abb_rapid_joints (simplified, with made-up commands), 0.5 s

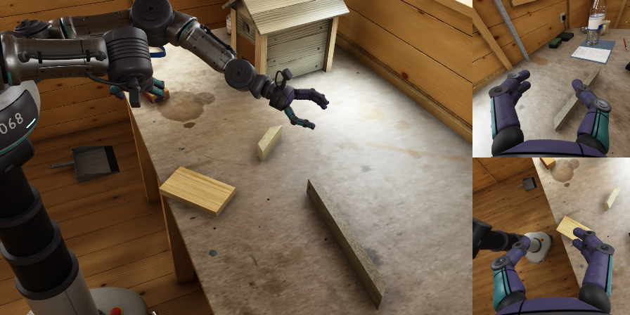R joints 131 -8 48 61 11 -74 8, 305 114 333, -37 54 -76, 86 50 -7, 50, tips 0 -31 96, 8 30 97, -8 30 97. L joints 103 42 49 63 -24 11 36, 583 298 246, 96 -8 -26, -14 -96 -25, 49, tips 0 31 96, 8 -30 97, -8 -30 97. Torso joints 360. Camera 710 -410 735, -30 70 -65, 92 38 -1
T_ROB_R: MoveAbsJ [131.2,-8.1,48.4,61.4,11.1,-73.8,8.4], v10, fine, tool0;
T_ROB_R: g_MoveTo 50.2;
T_ROB_R: Set_thumb [0.0,-31.1,96.2];
T_ROB_R: Set_index [7.6,30.4,96.6];
T_ROB_R: Set_middle [-7.6,30.4,96.6];
T_ROB_L: MoveAbsJ [102.9,42.2,48.8,62.8,-23.8,10.9,36.1], v10, fine, tool0;
T_ROB_L: g_MoveTo 49.3;
T_ROB_L: Set_thumb [0.0,30.8,96.3];
T_ROB_L: Set_index [7.6,-29.8,96.7];
T_ROB_L: Set_middle [-7.6,-29.8,96.7];
Set_torso [359.7];

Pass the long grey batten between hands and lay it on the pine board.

T_ROB_R: MoveAbsJ [130.6,-7.8,49.2,61.5,10.0,-73.5,8.8], v80, fine, tool0;
T_ROB_R: Set_thumb [0.0,-31.2,96.1];
T_ROB_R: Set_index [7.6,29.8,96.5];
T_ROB_R: Set_middle [-7.6,29.8,96.5];
T_ROB_L: MoveAbsJ [102.7,42.0,48.8,62.6,-25.0,10.9,37.5], v100, fine, tool0;
T_ROB_L: g_MoveTo 49.7;
T_ROB_L: Set_thumb [0.0,31.5,96.4];
T_ROB_L: Set_index [7.6,-30.2,95.9];
T_ROB_L: Set_middle [-7.6,-30.2,95.9];
Set_torso [325.2];
